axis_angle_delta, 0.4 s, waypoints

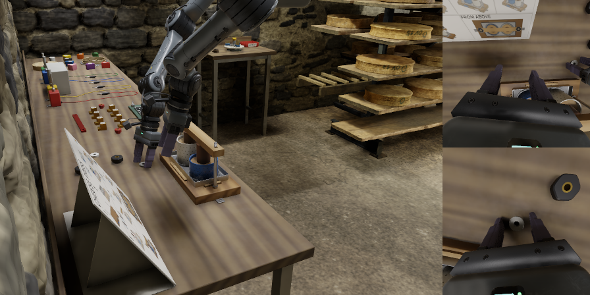R 453 0 17, 25 17 -95, 56 -83 0, 55. L 386 260 184, 32 1 -95, 3 -100 0, 57. Base. Camera 458 1302 653, -20 -89 -41, -98 22 1

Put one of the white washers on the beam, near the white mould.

right position: -0.1 0.0 0.0; rotation: 0.07 -0.63 -0.78 0.1; gripper: 0.0
left position: 0.0 0.0 0.0
base: 0.0 0.0 0.0
